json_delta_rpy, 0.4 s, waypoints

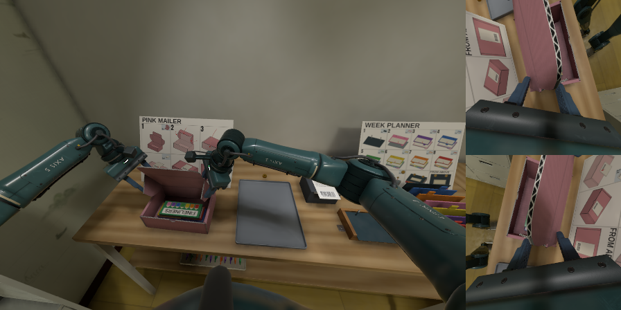R 486 57 154, 15 41 -90, 93 25 27, 52. L 525 257 153, -1 -43 -90, -77 57 -27, 52. Base. Head -4 38. Camera 115 -7 570, 79 -6 -61, -7 -100 0

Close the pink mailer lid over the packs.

{"right": {"position": {"x": -32.1, "y": 3.9, "z": -36.2}, "rotation": {"roll": -1.3, "pitch": -7.8, "yaw": -0.2}, "grip": 0.76}, "left": {"position": {"x": -31.2, "y": 7.2, "z": -36.1}, "rotation": {"roll": -1.4, "pitch": -8.0, "yaw": 0.1}, "grip": 0.76}, "base": {"forward": -0.2, "left": 0.1, "turn_left": 0.0}}
